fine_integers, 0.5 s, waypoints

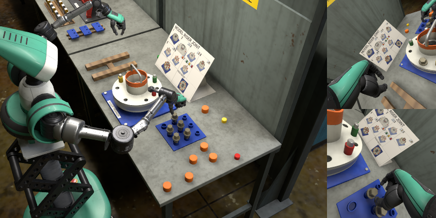R 651 -183 935, 1 -1 -100, 86 52 0, 22, tips 15 21 124, 15 73 126, 6 43 74, -10 40 66, -21 39 59. L 589 364 1116, 1 0 -100, -89 45 0, 5, tips 15 -33 124, 15 -61 125, 7 -43 74, -10 -40 66, -22 -39 60. Base. Camera -23 -1310 2220, 34 63 -70, 88 -48 -1
65137,-18278,93515,15350,27239,-108,2224,1466,2093,12436,1500,7320,12562,648,4313,7419,-978,4021,6564,-2099,3891,5932,58900,36363,111589,-16412,26702,13,468,1515,-3251,12440,1538,-6122,12549,653,-4315,7405,-985,-4010,6580,-2154,-3913,5955,0,0,0

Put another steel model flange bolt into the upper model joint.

64992,-17864,89561,15512,27250,-114,2239,1481,2147,12437,1499,7391,12557,645,4324,7440,-986,4007,6600,-2072,3894,5944,58897,36369,111587,-16410,26702,14,520,1445,-3200,12450,1501,-6153,12552,651,-4312,7369,-986,-4009,6588,-2138,-3909,5926,18,8,1
